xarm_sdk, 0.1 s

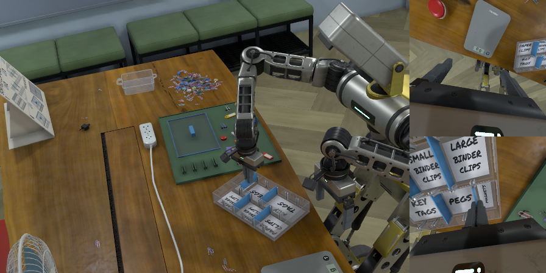R 422 -186 49, -1 -1 -100, 36 -93 0, 2. L 397 282 280, 0 0 -100, 0 -100 0, 110. Base. Camera 979 1120 1238, -25 -78 -57, -92 37 -10
right.set_servo_cartesian([421.5, -186.4, 49.0, 179.9, 0.8, 21.2])
right.set_gripper_position(15)
left.set_servo_cartesian([397.3, 281.6, 280.4, 180.0, 0.0, 0.0])
left.set_gripper_position(850)
base.move(0.0, 0.0, 0.0)

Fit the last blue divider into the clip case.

right.set_servo_cartesian([422.4, -186.6, 35.0, 179.6, 0.4, 21.2])
right.set_gripper_position(123)
left.set_servo_cartesian([397.6, 281.5, 280.4, 180.0, 0.0, 0.0])
base.move(-0.1, 0.0, 0.0)
